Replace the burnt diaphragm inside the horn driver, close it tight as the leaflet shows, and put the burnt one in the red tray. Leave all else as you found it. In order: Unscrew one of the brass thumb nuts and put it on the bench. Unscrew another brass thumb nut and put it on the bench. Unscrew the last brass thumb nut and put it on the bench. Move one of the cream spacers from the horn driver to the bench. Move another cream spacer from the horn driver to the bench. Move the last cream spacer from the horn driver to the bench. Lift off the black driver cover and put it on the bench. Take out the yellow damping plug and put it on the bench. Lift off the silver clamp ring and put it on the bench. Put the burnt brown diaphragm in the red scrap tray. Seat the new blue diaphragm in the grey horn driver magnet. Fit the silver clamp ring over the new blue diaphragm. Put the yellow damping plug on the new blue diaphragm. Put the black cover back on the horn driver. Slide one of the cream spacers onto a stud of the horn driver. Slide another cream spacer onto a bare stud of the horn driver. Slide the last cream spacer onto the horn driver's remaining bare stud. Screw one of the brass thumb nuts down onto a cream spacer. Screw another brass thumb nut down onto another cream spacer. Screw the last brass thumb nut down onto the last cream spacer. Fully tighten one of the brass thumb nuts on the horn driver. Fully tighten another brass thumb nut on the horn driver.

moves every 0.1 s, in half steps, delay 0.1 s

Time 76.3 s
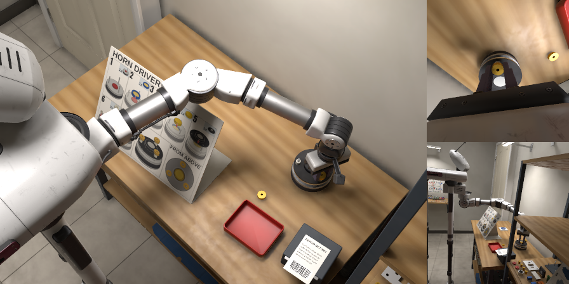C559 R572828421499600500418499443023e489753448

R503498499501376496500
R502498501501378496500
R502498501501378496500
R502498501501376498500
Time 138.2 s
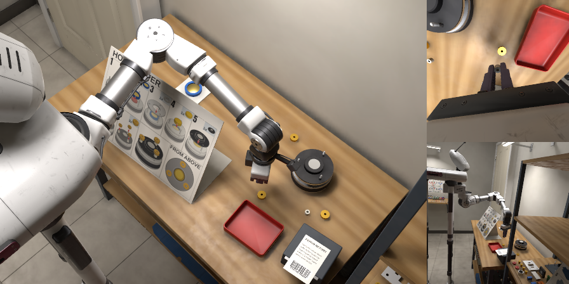C559 R527828417501600501480501402012e461742472

R412560452
R423572460
R445574469
R470560484
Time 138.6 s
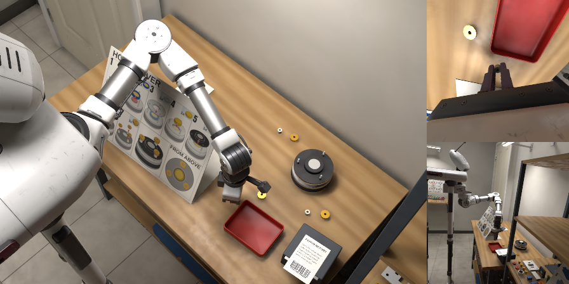C559 R508842407500600501480501402012e460747474

R489538494
R498518499
hold
hold
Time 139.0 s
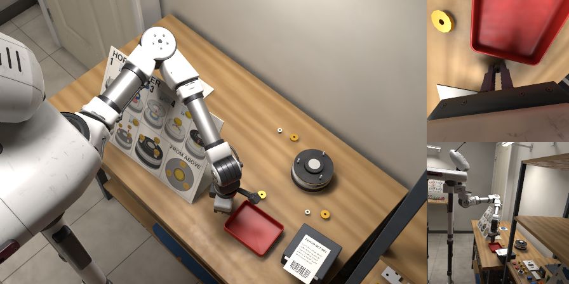C559 R505848405500600500480500402012e461750473

R500500500
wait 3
R500500500500500500512
hold
hold
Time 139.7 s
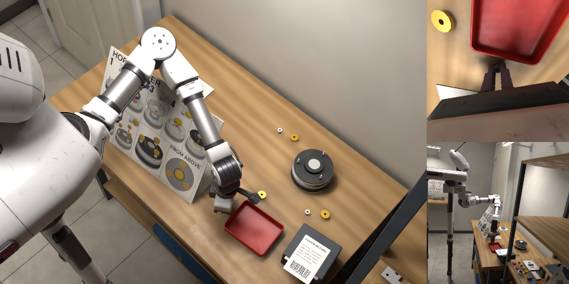C559 R505848405500600500480500402022e461750473

hold
R502494501
R502476501
R513454504500502500540
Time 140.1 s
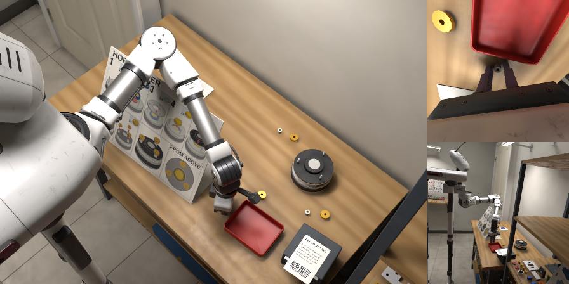C559 R505847405500600500480500402024e460749474

R535436514500502500540
R561430526500500500529
R584436534
R594448539
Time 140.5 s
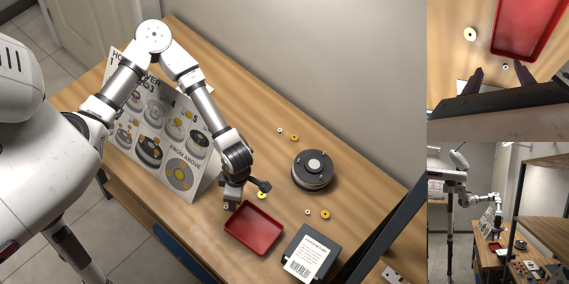C559 R514835409500600500479500402067e459744473

R603458540
R604466542
R606470543
R606476543
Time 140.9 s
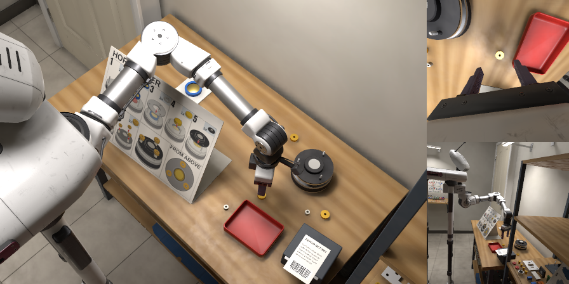C559 R534827417500600500479500402067e464742470

R608480544
R608486544
R608492544
R597500538
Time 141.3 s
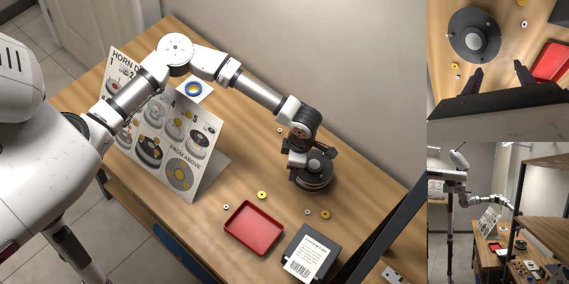C559 R558823427499600499479499402067e477747461

R572510530
R544516519
R520512509
hold
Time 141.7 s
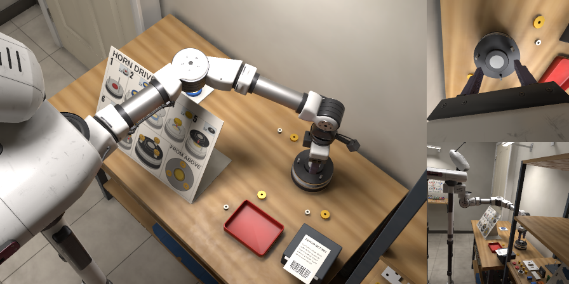C559 R569825432500600499479499402067e483751455

hold
R500512500
R500522500
R501530498
